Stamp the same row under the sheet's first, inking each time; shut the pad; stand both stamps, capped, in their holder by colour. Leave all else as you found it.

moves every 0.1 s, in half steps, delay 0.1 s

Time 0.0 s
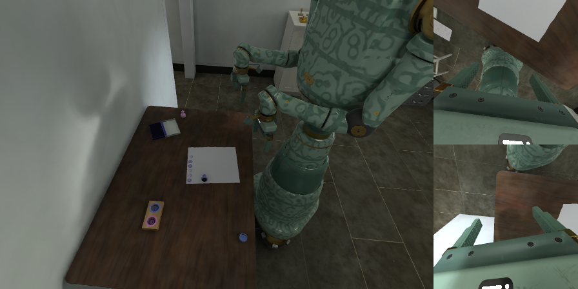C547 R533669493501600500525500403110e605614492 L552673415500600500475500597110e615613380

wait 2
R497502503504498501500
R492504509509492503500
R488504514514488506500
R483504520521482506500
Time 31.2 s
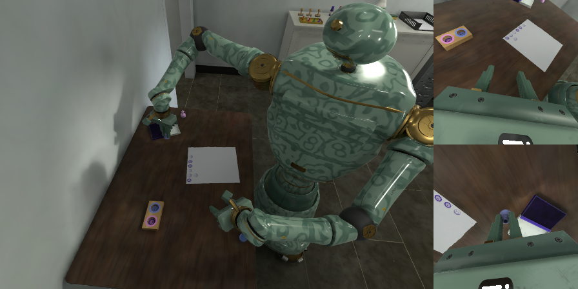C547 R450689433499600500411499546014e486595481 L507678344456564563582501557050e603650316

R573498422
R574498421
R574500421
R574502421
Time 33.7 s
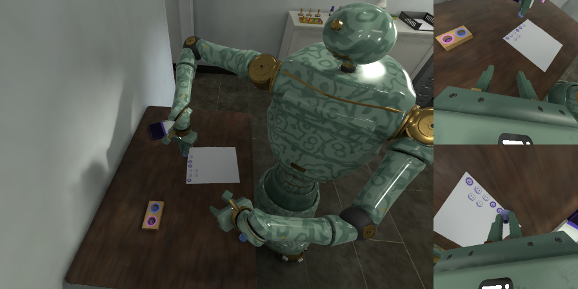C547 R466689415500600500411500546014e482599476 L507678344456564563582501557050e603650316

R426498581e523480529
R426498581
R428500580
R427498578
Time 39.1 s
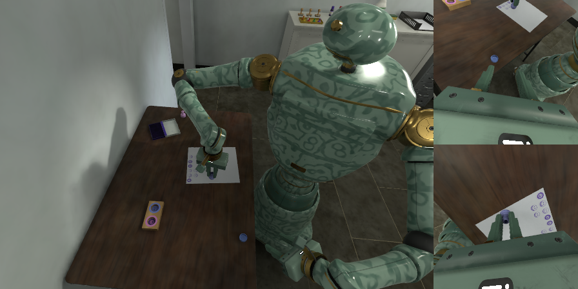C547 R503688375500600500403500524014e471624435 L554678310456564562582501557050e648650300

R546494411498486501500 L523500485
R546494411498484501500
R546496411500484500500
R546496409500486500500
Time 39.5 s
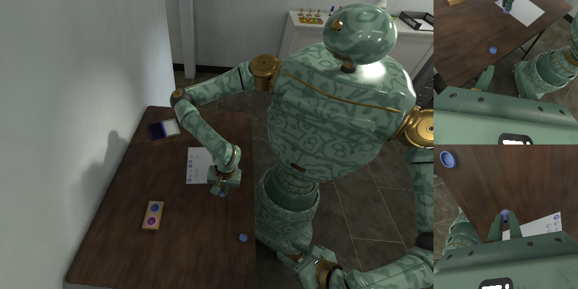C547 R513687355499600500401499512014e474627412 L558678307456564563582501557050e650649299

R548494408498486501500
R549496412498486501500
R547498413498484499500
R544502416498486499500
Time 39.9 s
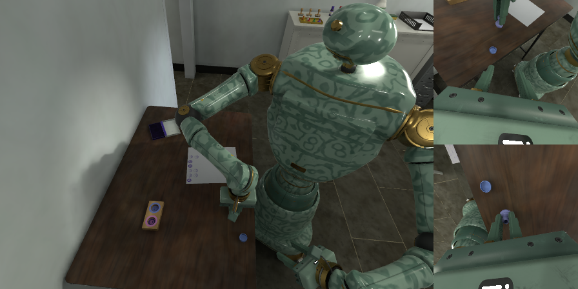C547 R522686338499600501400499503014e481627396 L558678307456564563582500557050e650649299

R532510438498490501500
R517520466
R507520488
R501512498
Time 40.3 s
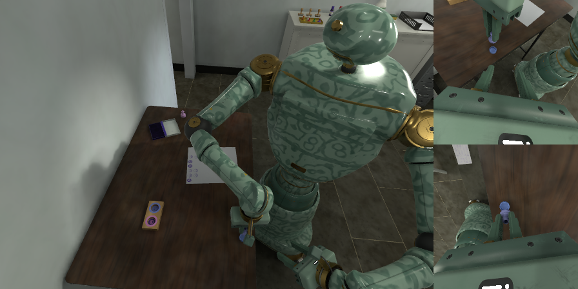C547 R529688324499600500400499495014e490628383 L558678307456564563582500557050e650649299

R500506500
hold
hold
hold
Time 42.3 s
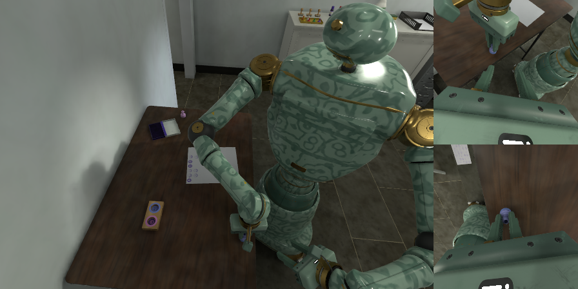C547 R530699324500600499400500495014e491632384 L558678308456564563582501557050e650649299

hold
hold
R498514501
R498506501
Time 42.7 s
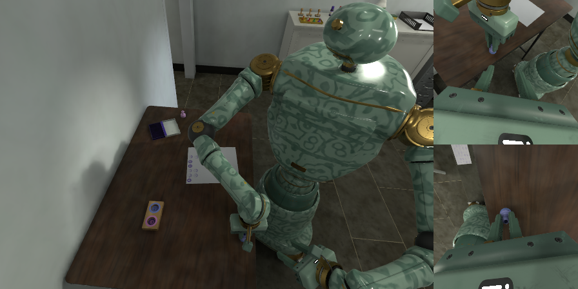C547 R530699324500600499400500495014e491632384 L558678308456564563582501557050e650649299

R498502501
R500500500500500500526
hold
R501498502
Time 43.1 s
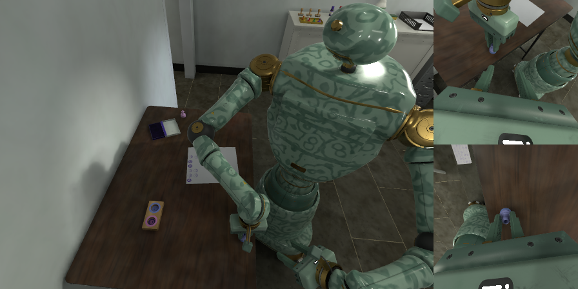C547 R530699324500600500400500495040e491632384 L558678307456564563582500557050e650649299

hold
hold
hold
R497478505
R493456517
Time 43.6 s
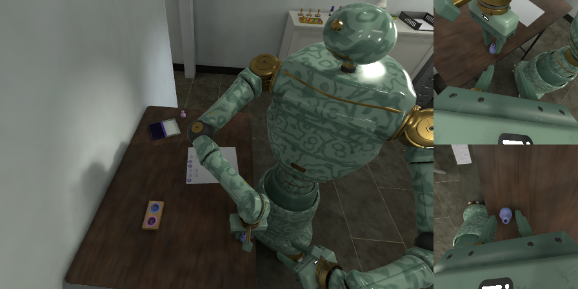C547 R530699324500600500400500495040e490631384 L558678307456564563582500557050e650649299

R481454548500504500500
R467468577500508500500
R459482594500510500500
R457492601502510499500
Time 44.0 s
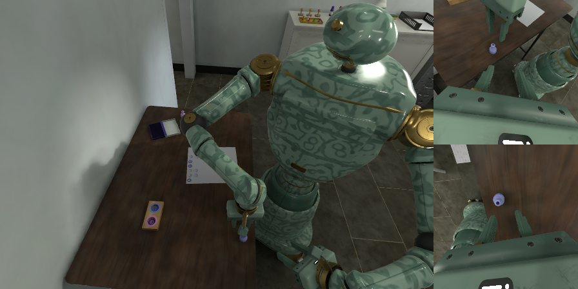C547 R524690336500600499400500499040e480627397 L558678307456564563582500557050e650649299

R458496603502510499500
R457496601502508499500
R457498601502508499500
R456498603502510499500
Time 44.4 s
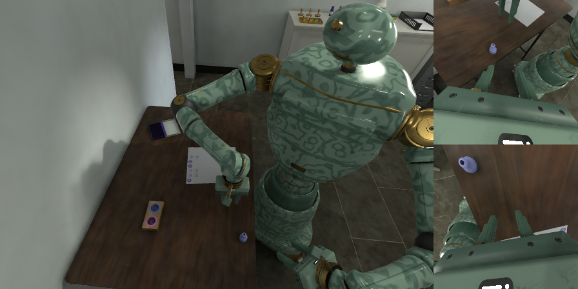C547 R516689355500600499400500505040e473625413 L558678307456564563582500557050e650649299

R458498603502510499500
R457498601502508499500
R457496601502508499500
R457496601500510500500
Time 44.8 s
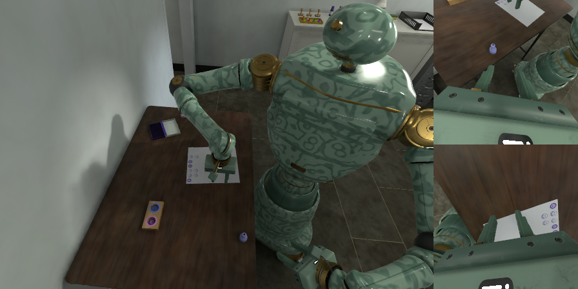C547 R506689380500600499401500512040e471618444 L558678307456564563582500557050e650649299

R457498601500510500500
R458498598502508499500
R457496601502508499500
R457496601502510499500
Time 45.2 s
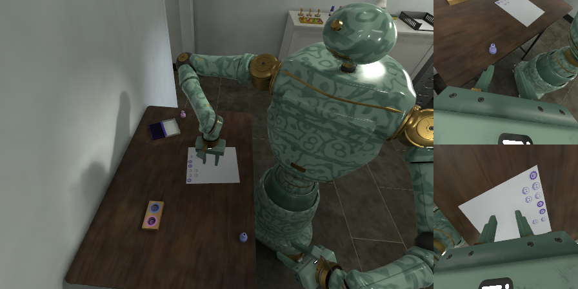C547 R496688402500600499402500519040e478606470 L558678308456564563582500557050e650649299

R459496600502510499500
R458498598501508502500
R457498599501508502500e566446568
R457496599500510500500e567452557
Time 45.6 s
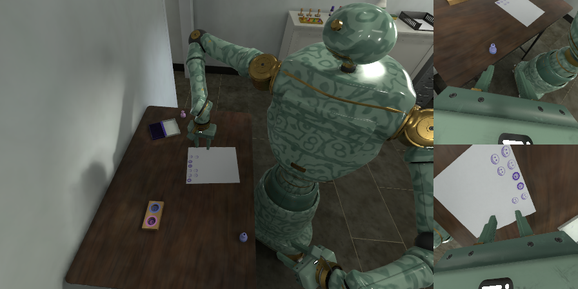C547 R487687424500600500403500525040e491593486 L558678307456564563582500557050e650649299

R457496599500510500500
R457496599502510499500
R458498598502508499500
R458498598500508500500
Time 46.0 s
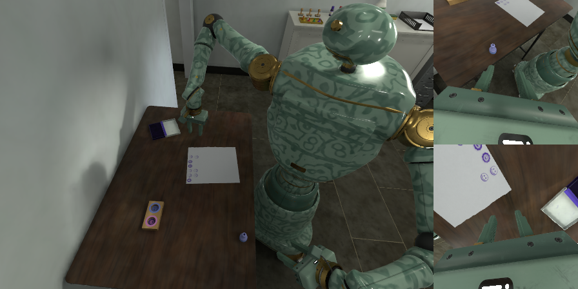C547 R478686445500600500405500532040e504583494 L558678308456564563582501557050e650649299

R457496599500510500500e539484520
R457496599502510499500e532492517
R457498601502508499500e522496512
R457498599502508501500e517500509
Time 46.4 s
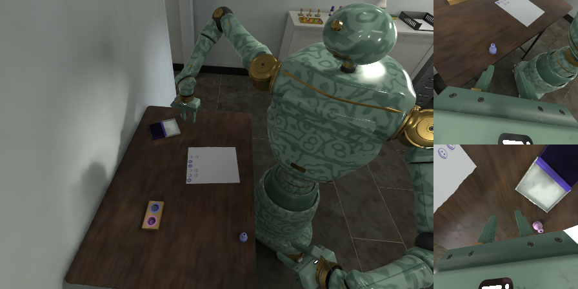C547 R468686467501600500408501539040e511581498 L558678308456564563582501557050e650649299

R458500596501508502500e511510509
R461504591500508500500e504516507
R472514567500506500500
R482524539
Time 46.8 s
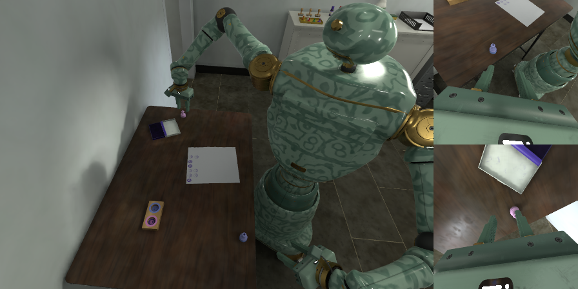C547 R460686488500600500411501545040e512584499 L558678308456564563582501557050e650649299

R492520515502500501500
R499514504
hold
hold
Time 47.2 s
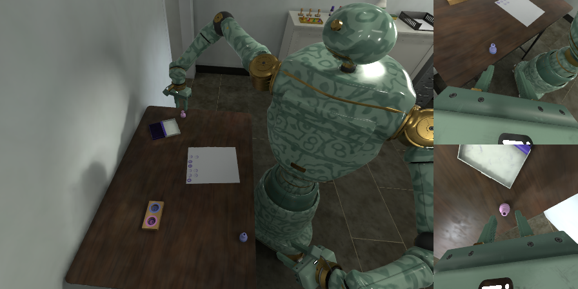C547 R458691491500600500411500545040e510586499 L558678308456564563582500557050e650649299

hold
hold
R504514499
R506530498
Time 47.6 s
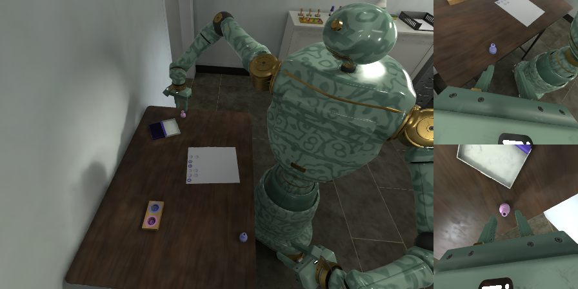C547 R458692491500600500411500545040e510587499 L558678308456564563582501557050e650649299

R504534499
R502528499
R500518500
R500510500
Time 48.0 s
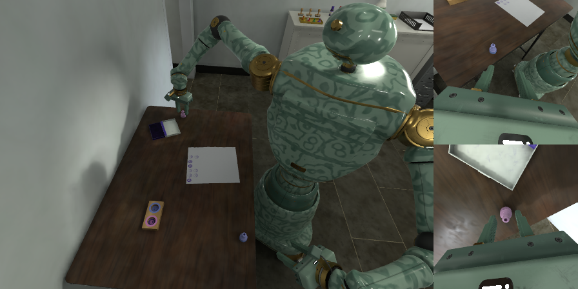C547 R459698490500600500411500545040e507590498 L558678308456564563582500557050e650649299

hold
hold
R500500500500500500460
hold
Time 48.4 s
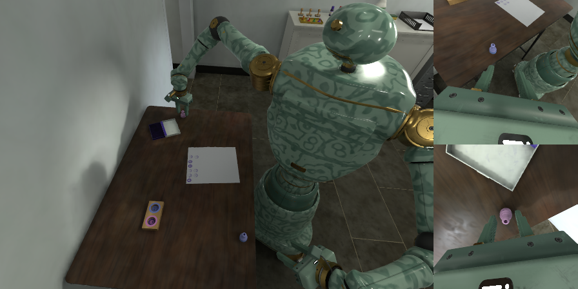C547 R459699490500600500411500545020e506590498 L558678308456564563582501557050e650649299

hold
hold
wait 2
R503478497 L481494512498500499500
R506456486498500499500e524480510 L457488525495500497500
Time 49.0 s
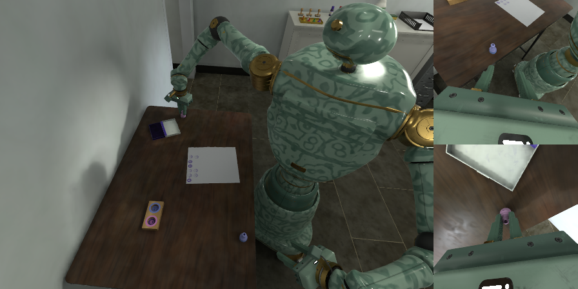C547 R459698490500600500411500545014e507589498 L558678308456564563582500557050e648649299

R516450456493500496500 L436482538493500496500
R524456422487500491500 L422478546492500494500
R531470403484500488500 L413476551491500492500
R535482393483500486500 L411476552489500493500
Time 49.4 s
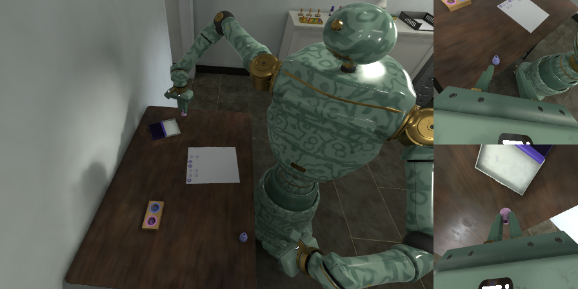C547 R462689481503600496411504545014e511585499 L545675315458568560582501557050e638648299

R535486393484500488500e488508495 L411474552489500493500
R536486391482500489500e489514497 L412474554489500493500
R536488391482500489500e481516493 L414480553489500493500
R536486391484502488500e476518490 L417486552490498495500
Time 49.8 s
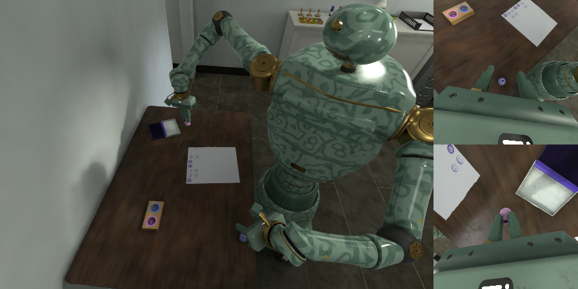C547 R470685455512598482412519543014e507586497 L523669328464576554583499556050e612641302

R534486392482502489500 L439500541493498498500
R534486392482500489500 L463514530
R536486391482500489500 L482516518
R537484393484500488500 L494512508
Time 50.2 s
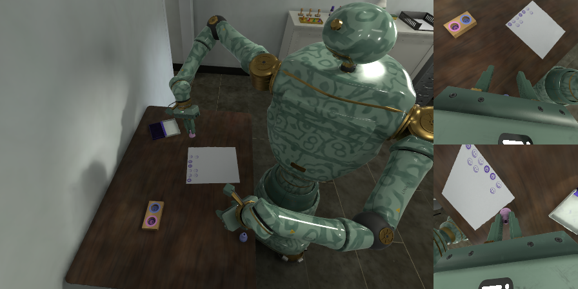C547 R477683431520593470414532541014e500591494 L512670337465579551582500557050e602640308

R535484393484500488500 L499504502500500500500
R535484393482500489500e459534468
R535484393482500489500e458532465
R535484393482500489500e456534459
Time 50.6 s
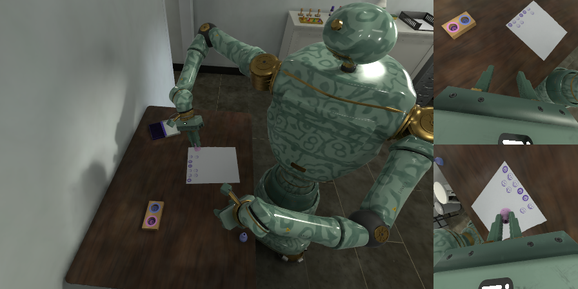C547 R485680407528587459418544536014e491597487 L511671337465579551582500557050e602640308

R533484394482500489500e454530451
R533484394483500491500
R535484393484500490500
R535486393484500488500
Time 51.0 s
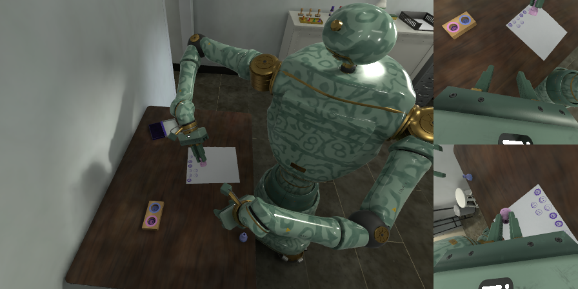C547 R492676384535579449421554530014e481603475 L511671337465579551582500557050e602640308

R533486396482502489500
R533484396482502489500
R533484396482500489500
R532488398484500490500
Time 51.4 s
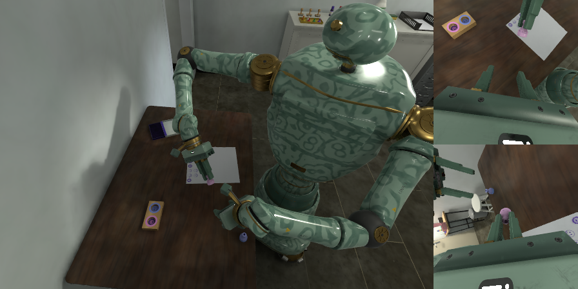C547 R499674364541570441426563523014e475608463 L511671337465579551582500557050e602640308

R528500419488502493500e481520430
R523508445
R511506474
R502504493
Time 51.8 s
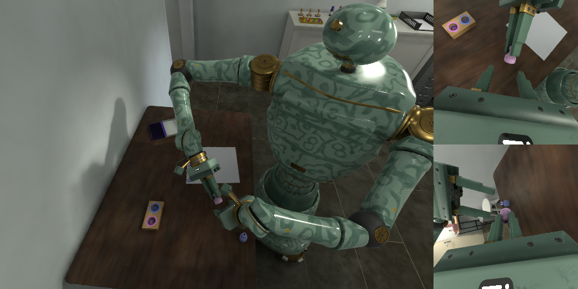C547 R506673345545562436430569518014e470613447 L511671337465579551582500557050e602640308

hold
hold
L494518516
L491534532502498499500
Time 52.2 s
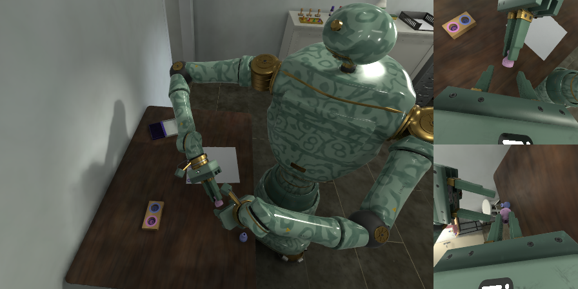C547 R505674345544562435430569518014e470613447 L511672337465579551582500557050e601641309

L488534531
L489526520
L493516511
L498508507
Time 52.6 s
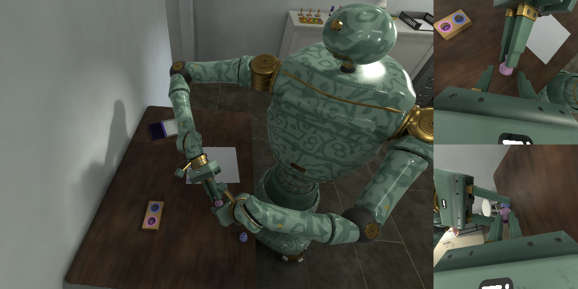C547 R505674345544562435430569518014e470613447 L509679343465578551582499557050e600644313

hold
L501500502
hold
L500500500500500500460
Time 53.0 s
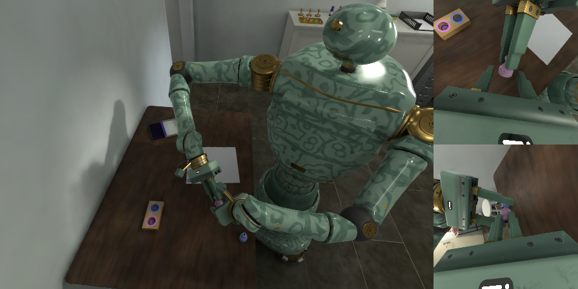C547 R505674345544562435430569518014e470613447 L508679343465578551582499557050e600644313

L500500500500500500460
L501498502500500500464
L501498502
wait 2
R499496502
R497494505
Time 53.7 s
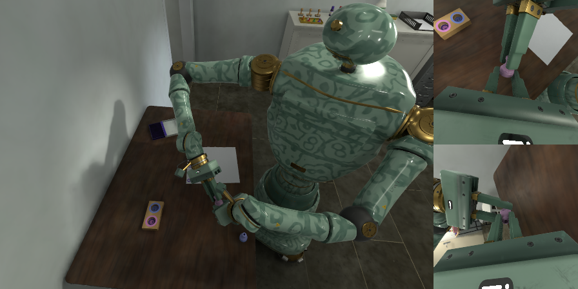C547 R505674345545562435430569518014e470613447 L508679343465578551582499558026e599644313

R494490508
R491488511
R489484514
R492486515
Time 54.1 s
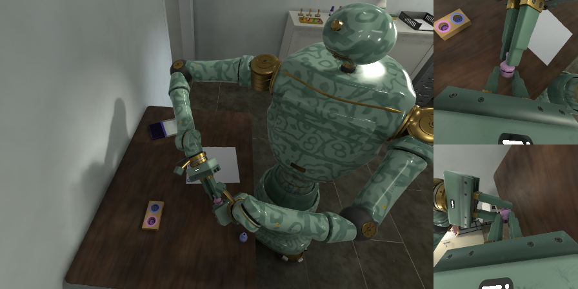C547 R504672347544562435430569518014e470612450 L508679343465578551582499557026e599644313

R493488512
R495490510
R498494507
R497496505
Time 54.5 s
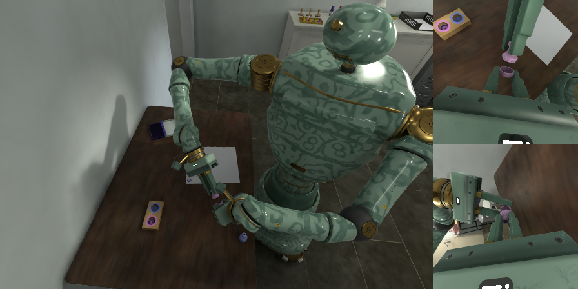C547 R502669349544562435430569518014e471611452 L508679343465578551582499557026e599644313

hold
hold
R500498500
hold
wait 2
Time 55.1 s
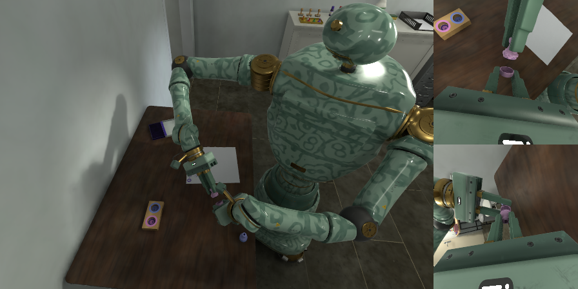C547 R502669349544562435430569518014e471611453 L508679343465578551582499557026e599644313

R489496520
R475494541502500501500
R458502563512502505500
R446512577519504509500
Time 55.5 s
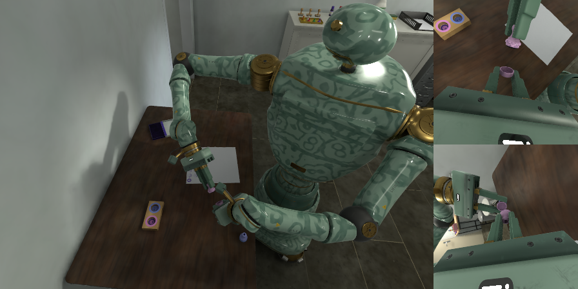C547 R496669358543565437429567521014e473609460 L508679343465578551582499557026e599644313

R440518585522504510500
R437520590522502512500
R439522589522502512500
R437522590522504512500
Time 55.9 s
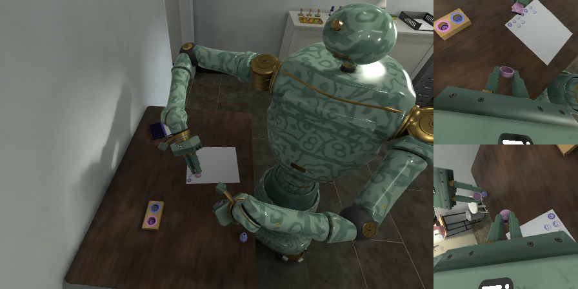C547 R483673377536577448425557533014e478604471 L508679343465578551582499557026e599644313

R437522590520504511500
R437520590520504511500
R437520590522504512500
R439520587522504512500
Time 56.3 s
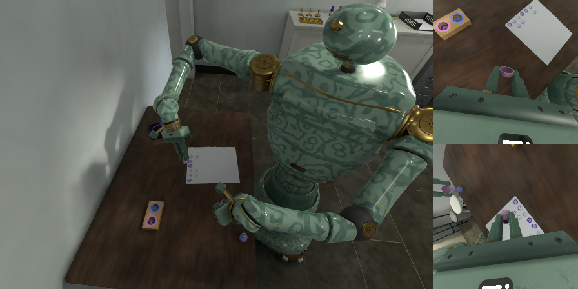C547 R470677396527587459422545543014e483601478 L508679343465578551582499557026e599644313

R437520588521504513500e518492524
R437520590521506513500e516494520
R437520590521506513500e513498517
R437520590521504513500e509494510
